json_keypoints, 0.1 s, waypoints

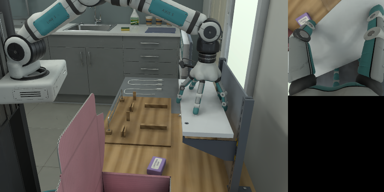R 710 -198 228, 0 0 -100, 98 -20 0, 151, tips 0 -86 147, 106 -35 135, 46 68 148, -47 68 148, -106 -35 135. Base. Camera 406 -1040 628, 10 91 -40, 99 -11 0
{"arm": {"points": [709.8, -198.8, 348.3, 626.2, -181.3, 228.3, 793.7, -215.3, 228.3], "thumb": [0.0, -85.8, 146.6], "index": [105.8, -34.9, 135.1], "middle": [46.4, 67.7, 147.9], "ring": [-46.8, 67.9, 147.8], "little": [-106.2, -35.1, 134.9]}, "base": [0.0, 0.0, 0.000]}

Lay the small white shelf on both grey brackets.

{"arm": {"points": [715.1, -203.2, 348.1, 638.0, -188.8, 228.2, 791.7, -219.0, 228.1], "thumb": [0.0, -42.3, 148.2], "index": [99.3, -32.7, 140.1], "middle": [45.4, 32.7, 149.9], "ring": [-44.8, 31.9, 149.8], "little": [-99.4, -32.1, 139.9]}, "base": [-0.1, 0.4, 0.000]}
